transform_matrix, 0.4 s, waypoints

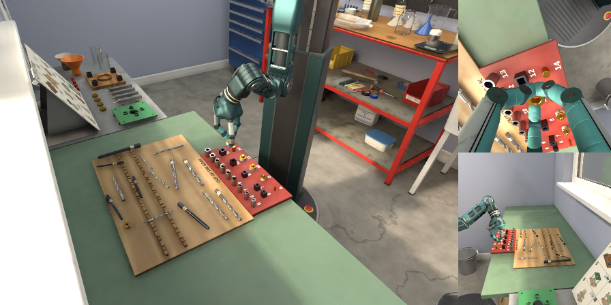R 325 -62 77, -1 3 -100, -22 98 3, 11, tips 0 -3 151, 4 2 151, -30 17 152. Base. Camera 1065 384 657, -69 -41 -60, -52 85 1
matrix: -0.976 -0.218 -0.010 0.325 -0.218 0.976 0.027 -0.062 0.004 0.029 -1.000 0.077; gripper: 0.011; thumb: 0.000 -0.003 0.151; index: 0.004 0.002 0.151; middle: -0.030 0.017 0.152
base: 0.000 0.000 0.000

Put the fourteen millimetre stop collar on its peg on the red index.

matrix: -0.998 -0.055 -0.016 0.295 -0.055 0.998 -0.010 -0.059 0.016 -0.009 -1.000 0.061; gripper: 0.000; thumb: 0.000 0.009 0.143; index: -0.013 -0.008 0.139; middle: -0.009 0.005 0.144
